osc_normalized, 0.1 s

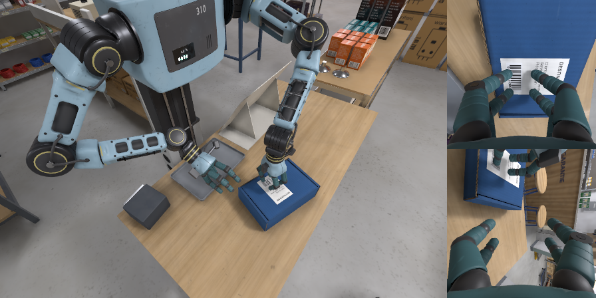R 335 -125 983, 80 16 -57, 58 -6 81, 81, tips 18 -48 131, 19 48 131, -19 49 131, -19 -49 131. L 408 30 898, 2 -1 -100, 96 -27 2, 28, tips 19 22 131, 19 -22 131, -19 -22 131, -19 21 131. Base. Camera 598 -384 1566, -48 47 -74, 74 67 -6

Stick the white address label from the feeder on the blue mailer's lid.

[0.000, 0.000, 0.000, 0.000, 0.000, 0.000, -0.45, 0.000, 0.000, 0.000, 0.000, 0.000, 0.000, 0.000, 0.000, 0.000, 0.000, 0.000, 0.000, -0.002, 0.000, -0.023, 0.004, 0.002, 0.000, 0.50, 0.000, 0.000, 0.000, 0.000, 0.000, 0.000, 0.000, 0.000, 0.000, 0.000, 0.000, 0.000, 0.000, 0.000, 0.000]
